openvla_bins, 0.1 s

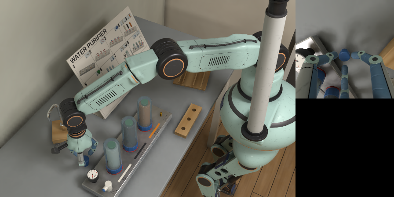R -237 213 1329, 1 67 75, -10 -74 66, 39, tips 0 -29 145, 24 14 145, -23 13 145. Base. Camera 1189, 0 -66 -75

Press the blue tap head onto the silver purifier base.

128 131 131 128 128 128 71 128 123 130 136 132 131 120 132 131 128 128 128
